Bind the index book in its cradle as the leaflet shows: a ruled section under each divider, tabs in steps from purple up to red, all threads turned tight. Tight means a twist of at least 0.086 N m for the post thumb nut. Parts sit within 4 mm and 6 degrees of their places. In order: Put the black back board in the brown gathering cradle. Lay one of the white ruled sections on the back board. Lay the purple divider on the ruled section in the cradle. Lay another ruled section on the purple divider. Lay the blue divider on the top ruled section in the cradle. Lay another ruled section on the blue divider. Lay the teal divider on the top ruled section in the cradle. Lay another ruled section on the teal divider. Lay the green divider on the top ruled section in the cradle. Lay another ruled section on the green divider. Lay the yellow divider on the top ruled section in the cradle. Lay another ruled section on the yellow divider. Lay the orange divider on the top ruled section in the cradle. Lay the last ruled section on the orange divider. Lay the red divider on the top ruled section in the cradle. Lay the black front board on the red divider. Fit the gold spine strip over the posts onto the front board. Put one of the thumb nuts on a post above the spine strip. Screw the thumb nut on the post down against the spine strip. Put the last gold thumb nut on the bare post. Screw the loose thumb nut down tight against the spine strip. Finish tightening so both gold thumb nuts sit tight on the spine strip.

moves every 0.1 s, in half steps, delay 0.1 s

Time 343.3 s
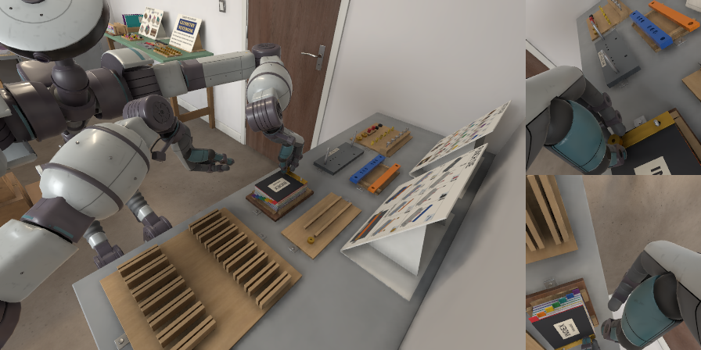C538 R478608404593532520462583541004t521541653i524576654m509554593e400593286 L528626428500600501425500434009t522458653i534429654m509428654e504564525

L500500503498600501500t501483495i498508497m499507497
L500500503497602500500t500484495
L501500502497600500500
L501500502497594500500
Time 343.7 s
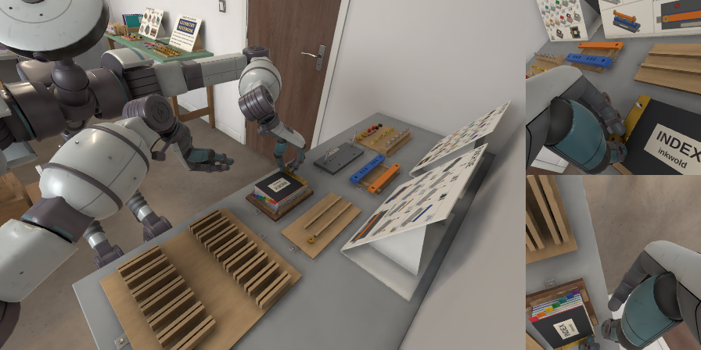C538 R478608404593532520462583541004t521541653i524576654m509554593e400593286 L527626428500600502400500502007t523457653i533429654m508429654e490573546

L501500502496590501500
L501500502496584501500
L501500502496580501500t499484494
L501502502498578501500
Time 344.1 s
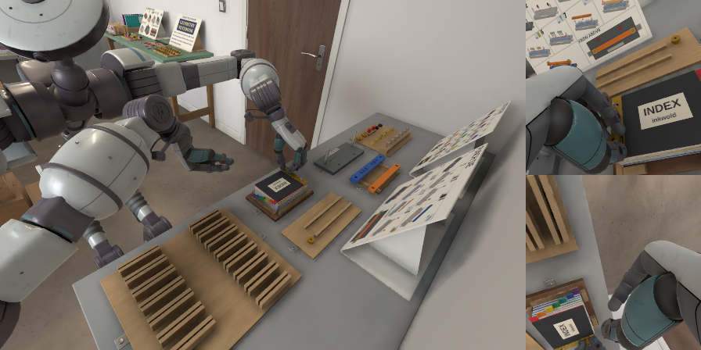C538 R478608404593532520462583541004t521541653i524576654m509554593e400593286 L527626428500600501422499563007t523457653i533429654m508429654e478577557

L502500499498576501500
L502500499497574502500
L500500500497574502500
L500500500500576503500t498484495
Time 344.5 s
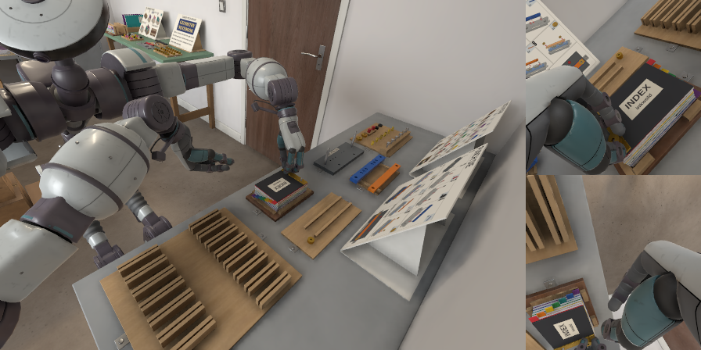C538 R478608404593532520462583541004t521541653i524576654m509554593e400593286 L527626428501600500468500595007t523457653i533429654m508429654e478577557

L500500497501576502500
L500502497500580503500
L500500497500586503500
Re500498500 L500500497501594502500e561472435
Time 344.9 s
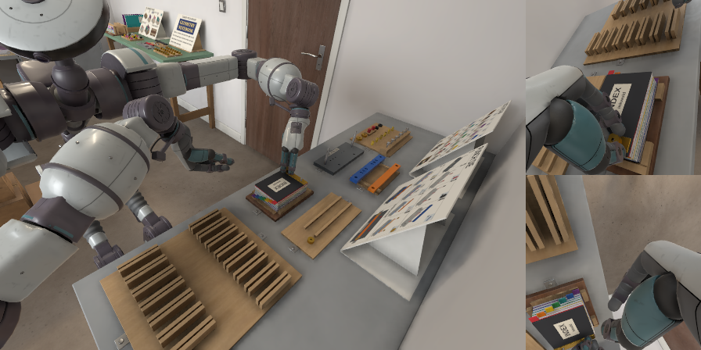C538 R478608404593532520462583541004t521541653i524576654m509554593e400593286 L528626428501600500526500596007t521457653i533429654m508429654e486575549

L500500497503602500500
L499498498503616500500
L499500496504616502500e572470400
L499500498504612502500
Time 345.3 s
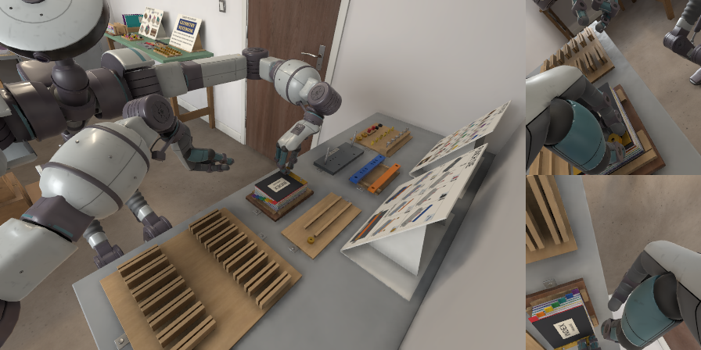C538 R478608404593532520462583541004t521541653i524576654m509554593e400593286 L528626428501600498586500551009t522457653i533427655m508430653e500569532

Re500498500 L499500498506612501500i499513496m500504498e554468403
L499500498506592501500
L499500498504548499500
hold
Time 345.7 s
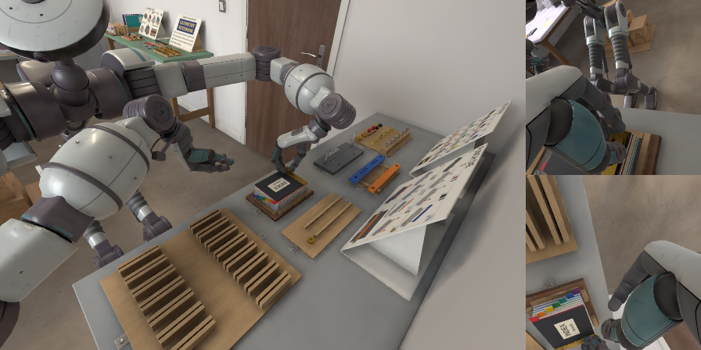C538 R478608404593532520462583541004t521541653i524576654m509554593e400593286 L528626428500600499598500482009t523458653i535425655m508430653e508565518

hold
hold
hold
L499498498500502500500t499491497i498507498m500502499
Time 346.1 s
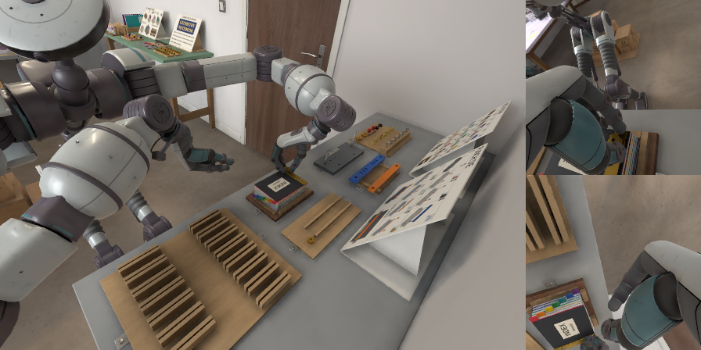C538 R478608404593532520462583541004t521541653i524576654m509554593e400593286 L528626428500600500598500481009t522458653i535426655m508430653e508565517

L499496498500504500500t500499500i500501500m500501500
Lt500501500i500499500m500499500
L497498500500492500500
L498498501500456500500t499501500i500498500m500499500e484500529
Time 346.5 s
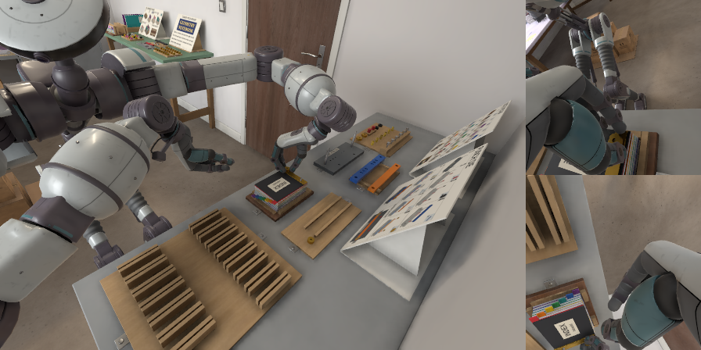C538 R478608404593532520462583541004t521541653i524576654m509554593e400593286 L528626428500600500598500479011t523459653i536426656m508429654e508565517

L500500503500420500500m500498500
L500500503500404500500t500504500i500495500m500495500
L500500503498400501500t500505499i499495499m500494500e448522583
L501498502497400500500t500505499i499497499m501495501
